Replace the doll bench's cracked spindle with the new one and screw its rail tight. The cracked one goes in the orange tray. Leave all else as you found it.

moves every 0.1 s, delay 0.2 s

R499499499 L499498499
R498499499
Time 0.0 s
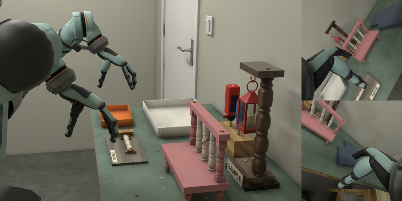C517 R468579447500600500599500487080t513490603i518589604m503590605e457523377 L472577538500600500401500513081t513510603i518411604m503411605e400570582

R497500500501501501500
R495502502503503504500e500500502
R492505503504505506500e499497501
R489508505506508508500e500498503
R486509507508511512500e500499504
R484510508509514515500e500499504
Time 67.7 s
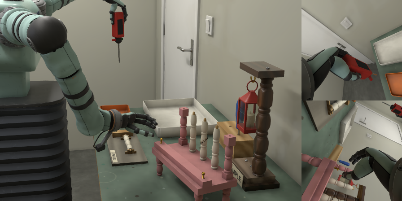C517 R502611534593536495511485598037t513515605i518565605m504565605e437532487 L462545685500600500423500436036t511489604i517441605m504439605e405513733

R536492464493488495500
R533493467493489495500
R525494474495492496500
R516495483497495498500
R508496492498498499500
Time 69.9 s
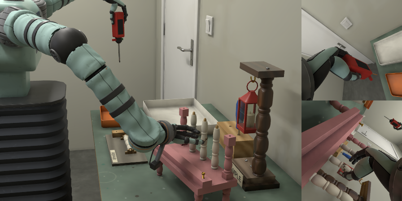C517 R533609513595527515484500599037t513515605i518565605m504565605e448540496 L462545685500600501423500436036t511489604i517441605m504439605e405513733

R500498501
Rt500504500i500498500m500497500
Rt500506500i500495500m500495500
hold
Rt500505500i500496500m500495500
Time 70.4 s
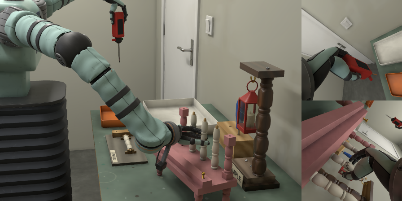C517 R536609514595527515485500599037t513515605i518564605m504564605e450542497 L462545685500600501423500436036t511489604i517441605m504439605e405513733

Rt500505500i500496500m500495500
Rt500505500i500496500m500495500
Rt499505500i500496500m500495500
Rt499505500i500496500m500495500
Rt500505500i500496500m500495500
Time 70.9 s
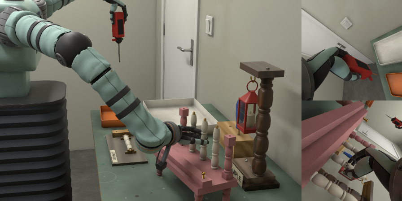C517 R536609514595527515485500599021t513523605i518558605m504556605e450542497 L462545685500600500423500436036t511489604i517441605m504439605e405513733

Rt500501500i500495500m500495500
Rt500504499i500499500m500499500
Rt501509497i500497499m500499499
Rt501514495i500496498m500498498
Ri500494498
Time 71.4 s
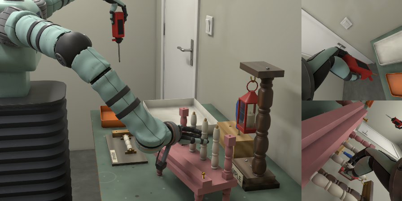C517 R536609514595527515485500599015t513525605i518553606m504552606e450542497 L462545685500600501423500436036t511489604i517441605m504439605e405513733

R499497500t501511497i500492498m500495498
R499492500
R499486500
R498485500
R498486501e501487501
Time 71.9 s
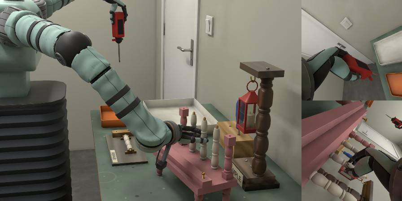C517 R536608514595527515485500599013t513528604i518554605m503553605e450542497 L462545685500600501423500436036t511489604i517441605m504439605e405513733

R498491501e502493501
hold
hold
hold
R486495498
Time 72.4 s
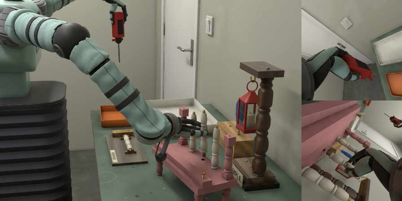C517 R536604514595527515485500599013t513527605i518554605m503552605e449537496 L462545685500600500423500436036t511489604i517441605m504439605e405513733

R472490499
R464485508503502503500
R462481520506504506500e471475481
R470479534508505509500e473478485
R479479545510505512500e484482493
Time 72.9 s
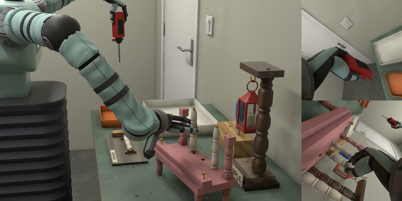C517 R527600514595529514486498599013t513527605i518554605m503552605e443530491 L462545685500600501423500436036t511489604i517441605m504439605e405513733

R484481549512506513500
R485481550512507512500
R485482549512507512500
R484484547512506512500
R483488546511506512500
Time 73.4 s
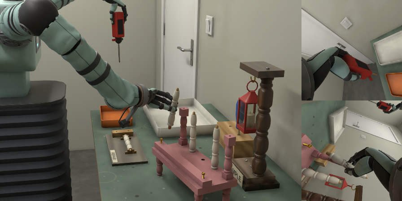C517 R514591537588546509502478598013t513527605i518554605m503552605e433520486 L462545685500600500423500436036t511489604i517441605m504439605e405513733

R483493546511507512500e517496510
R484498544511508513500
R485503542510508513500 Lt501473494m500512495
R485510540509508513500
R484514539509509513500e532510525
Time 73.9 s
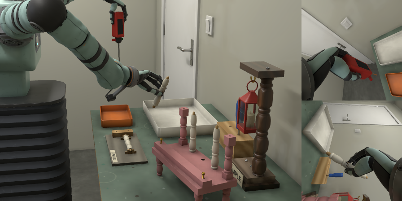C517 R505587562576564509522461589013t513527605i518554605m503552605e439519490 L462545685500600501423500436036t511489604i517441605m504439605e405513733

R484518538509510513500e534514529
R484521537509509513500e531521530
R484522537509509513500e528526531
R483523537508510513500e526528533
R482521539508510514500e523529535
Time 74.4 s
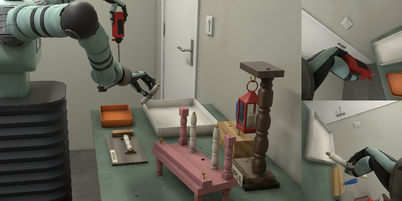C517 R497597584559580510547455576013t513527605i518554605m503552605e455526503 L462545686500600501423500436036t510489604i517441605m504439604e405513733

R482520540508510514500e519531536
R481518540507510513500e515532537
R480516541507509513500e511531538
R479516542507509513500e508530540
R478514542507510513500e505530541
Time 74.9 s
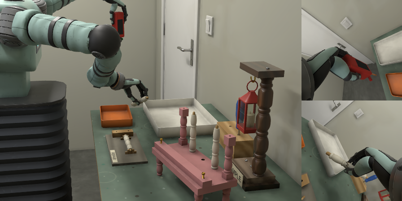C517 R487610606539591513571461558013t513527605i518554605m503552605e467543523 L462545686500600500423500436036t510489604i517441605m504439604e405513733

R478513543507510514500e501529541
R478513543506510514500e497528541
R478511543506510513500e494526541
R478512543507510513500e491525540
R478512542507510513500e488523539
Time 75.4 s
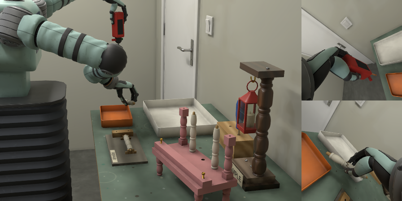C517 R474619630517597518589477539013t513527605i518554605m503552605e468559545 L462545686500600500423500436036t510489604i517441605m504439604e405513733

R479511540507509513500e486520537
R482512533506507511500e486517530
R486513525504506508500e487514523
R492515514503504504500e490511514
R497515505e494508507
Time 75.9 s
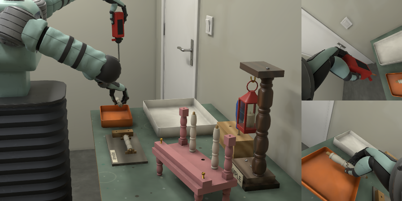C517 R462626653497596528598497521013t513527605i518554605m503552605e461571566 L462545686500600500423500436036t510489604i517441605m504439604e405513733

R498509500501500500500
hold
hold
hold
hold
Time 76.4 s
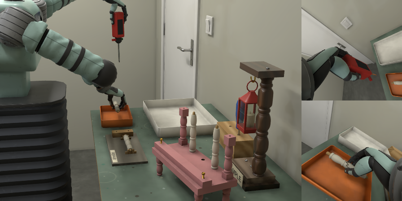C517 R460633658494595530599500517013t513527605i518554605m503552605e458575570 L462545686500600500423500436036t510489604i517441605m504439604e405513733

hold
hold
R500498498
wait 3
R497507496499502501500
R496515494499503501500
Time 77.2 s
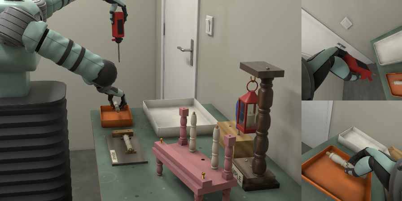C517 R460633658495595530599500517013t513527605i518554605m503552605e458575570 L462545686500600500423500436036t510489604i517441605m504439604e405513733

R497516495499503500500
R497515497
R498513498 Lt503473494
R499510499t502509498i499494498m500497499
R499505499t501503499i500498499m500499499e499499502
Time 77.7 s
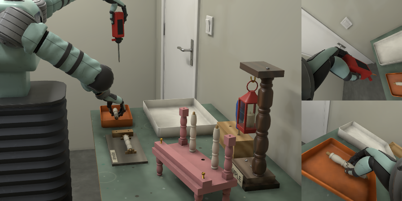C517 R459641656495596529599501513013t513527605i518554605m503552605e455579570 L462545686500600500423500436036t510489604i517441605m504439604e405513733

Rt500499500i500501500m500501500
Ri500501500m500502500
Rt500499500i500502500m500503500
R500499499t500498500i500503500m500503500
Rt500493500i500506500m500507501
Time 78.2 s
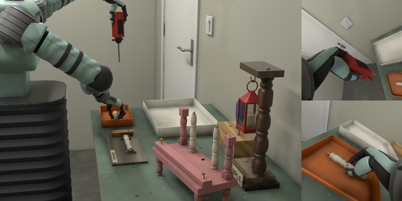C517 R459643656495596529599501513016t513525605i518555605m503553605e455579571 L462545686500600500423500436036t511489604i517441605m504439604e405513733

Rt500489500i500509500m500513501
Rt500491500i500506500m500514501
Rm500512500
Rm500508500
hold
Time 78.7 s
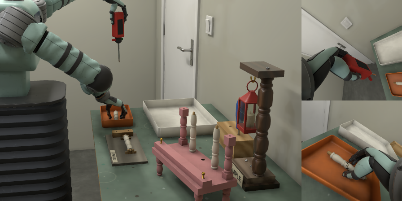C517 R459643656495596529599501513035t513516605i518564605m503564605e455579571 L462545686500600500423500436036t511489604i517441605m504439604e405513733

Rm500503501
Rm500501501
Rm500500501
Rm500499501
Rm500498501
R499498499m500498501
R499487499m500497501
R499473498t500502500i500499500m500498500
R502466488t500503499e513487487
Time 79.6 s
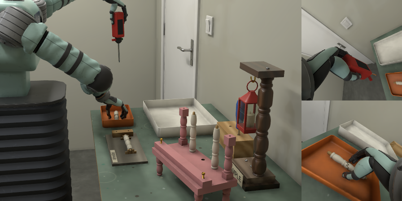C517 R459643656495596529599501513039t513514605i518564605m504568606e455579571 L462545686500600500423500436036t511489604i517441605m504439604e405513733

R505466476500499500500t500501499m500497499e517484476
R508478463e515487464
R511493451500499500500e511489454
R513499446500499500500e508489449
R512501446499498500500e504487448
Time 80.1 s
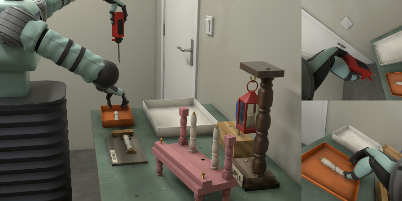C517 R461629647495596529599501514034t513516604i518563605m504564605e461573560 L462545686500600500423500436036t511489604i517441605m504439604e405513733

R512502446e500485449
R512501447499499500500e497482450
R512501447499499500500e494481451
R512501447500499499500e491479452
R512502447500499500500e487477455
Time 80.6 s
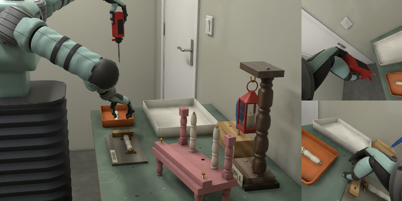C517 R469630618494596528599501517034t513516604i518563605m504563605e463566531 L462545686500600500423500436036t511489604i517441605m504439604e405513733

R512501447499498500500e484476458
R512501449e482477462
R511501452e482478467
R508500462500499500500
R506499474 Lt501473494m500511496
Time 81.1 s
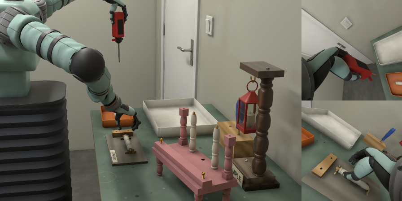C517 R477631589494596528598500519034t513516604i518563605m504563605e455554507 L462545685500600500423500436036t511489604i517441605m504439604e405513733

R503499487
hold
hold
R499499500
hold
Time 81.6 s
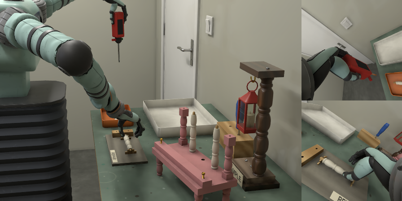C517 R480631577494596528598500520034t513516604i518563605m504563605e450548499 L462545685500600500423500436036t510489604i517441605m504439604e405513733

R498505502499500499500
R497512506
R497516507
R497517506
R497514505
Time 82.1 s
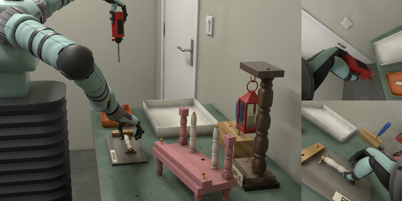C517 R479635578494596527598500520034t513516604i518563605m504563605e451551500 L462545685500600500423500436036t510489604i517441605m504439604e405513733

R498511503
R499506501
R498501501
hold
Rt500501500i500498500m500498500
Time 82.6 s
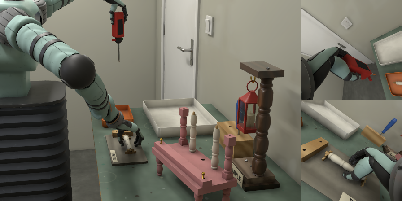C517 R479642580495596527598500520034t513516604i518563605m504563605e451558503 L462545686500600500423500436036t510489604i517441605m504439604e405513733

Rt500504500i500495500m500495500
hold
Ri500495500m500495500
Rt500503500i500495500m500495500
Rt500503500i500495500m500495500
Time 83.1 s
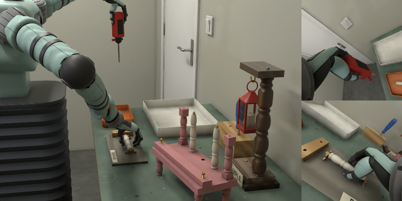C517 R478642580495596527598500520027t513519604i518558605m504559605e451558503 L462545686500600500423500436036t510489604i517441605m504439604e405513733

Rt500503500i500495500m500495500
Rt500503500i500495500m500495500
Rt500503500i500495500m500495500
Rt500504500i500494500m500495500
Rt500499500i500499500m500495500
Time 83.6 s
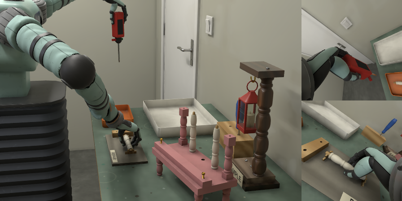C517 R478642580495596527598500520017t513522604i518552606m504551605e451558503 L462545686500600500423500436036t510489604i517441605m504439604e405513733

Rt500501500i500498499m500499500
Rt500506499i499495498
Rt501511498i499493498m500499499
R499497499t501513497i499492498m500497498e503497502
R499489499e503491500 Lt503473494
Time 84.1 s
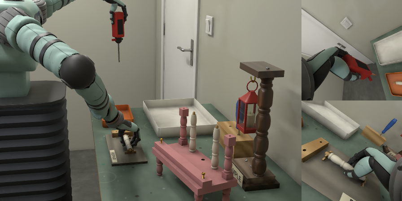C517 R479642580495596527598500520014t513522605i518549605m504549606e451558503 L462545686500600500423500436036t510489604i517441605m504439604e405513733

R499480500t501512497i500491497m500496498e502487497
R499477500e502485497
R499480500
R499487500
hold
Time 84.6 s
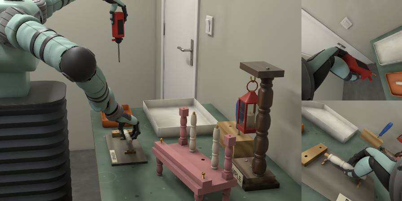C517 R478634580495596527598500520013t513523605i518549606m504548605e452553502 L462545686500600500423500436036t511489604i517441605m504439604e405513733

R500498500
hold
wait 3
R498499500
hold
hold
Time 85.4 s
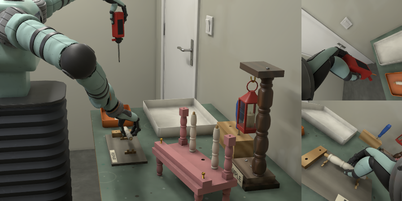C517 R479632580495596527598500520013t512523605i519549606m504548605e452551501 L462545686500600500423500436036t511489604i517441605m504439604e405513733

R504494498498500496500
R510489496495500491500
R514485495493499487500
R516483493493499485500
R517483492492499484500t502513497m500497500
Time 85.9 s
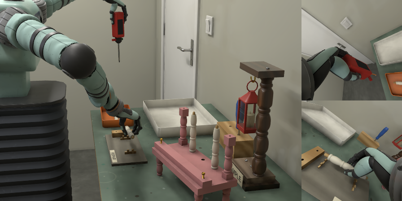C517 R481630580501597523598494520013t512523605i519549606m504548605e452550501 L462545685500600500423500436036t511489604i517441605m504439604e405513733

R518483492492499483500
R518483493492499483500e502499502
R518483493491499483500e503498502
R518483492491498483500e501499501
R517483490492498484500e499499499
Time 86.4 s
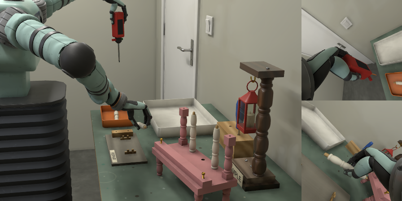C517 R492622575530595510592469525013t513523605i519549606m504548606e452550501 L462545685500600500423500436036t511489604i517441605m504439604e405513733

R516482486492498484500e498496497
R514482483491497484500
R512481479490496484500
R511480474490495485500
R509480470490494486500
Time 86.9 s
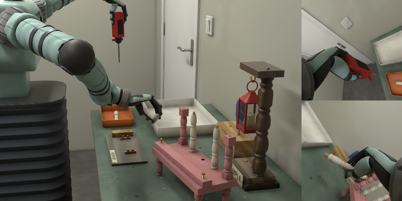C517 R503612569557582497577448536012t513523605i519549606m504548606e451547499 L462545686500600500423500436036t511489604i517441605m504439604e405513733

R507479467490494487500
R505478462489493487500e481475483
R503478459489492488500
R502480458489492489500t503513497m500497498
R503481459488492489500
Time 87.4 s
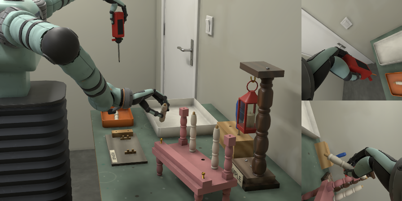C517 R509601551578562490556439556012t513523605i519549606m504548606e442537490 L462545685500600500423500436036t511489604i517441605m504439604e405513733

R504483461488491490500
R505487464487490491500
R506492469487490493500
R508496473487490494500
R510499478487490495500
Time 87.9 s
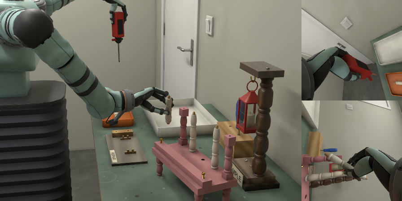C517 R512591529590544493533445577012t513523605i519549606m503548605e430527483 L462545685500600500423500436036t511489604i517441605m504439604e405513733

R511502482487489496500
R512506486486489497500e511503505
R513509490486490498500e515504507
R514511492487490499500
R514512493487490499500
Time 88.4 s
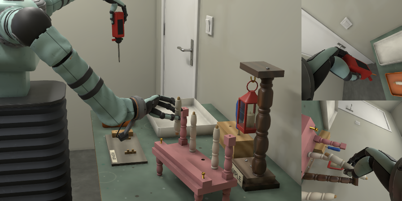C517 R518592518594535502511465593012t513523605i519549606m503548605e430527483 L462545685500600500423500436036t511489604i517441605m504439604e405513733

R513512494487490498500 Lt501473494
R513511494487490498500
R516511496489492499500
R518510498493495499500
R518507501496498499500
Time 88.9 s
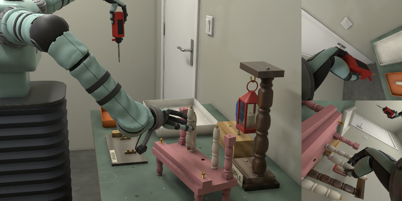C517 R527599514593534512491489599012t513523605i519549606m503548605e439531488 L462545685500600501423500436036t510489604i517441605m504439604e405513733

R516505502
R509502502
hold
hold
hold
